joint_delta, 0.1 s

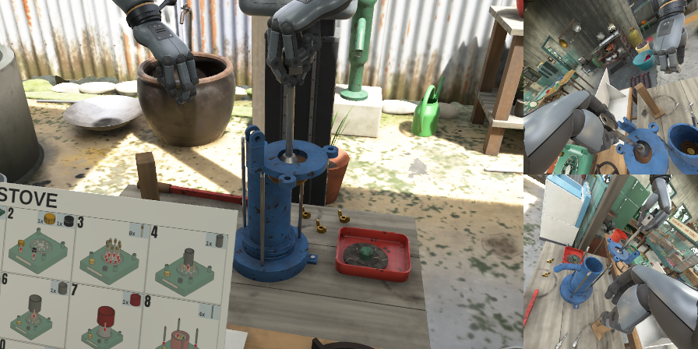R joints 31 91 -39 136 85 -44 1, 469 -185 339, -1 1 -100, 59 81 0, 23, tips 17 27 124, 25 67 125, 6 67 124, -13 41 66. L joints 91 64 -82 106 98 -44 3, 614 50 439, 4 -3 -100, -54 84 -5, 2, tips 16 -36 123, 24 -56 125, 6 -53 124, -14 -43 56. Torso joints 672. Base. Camera 1312 126 685, -85 -15 -51, -17 98 0

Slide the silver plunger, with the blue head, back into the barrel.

R497505501504499504501499t500500500i500500500m500501500r500500500 L524526510580498491537498t506465482i498519492m500513492r500500501 B500500500
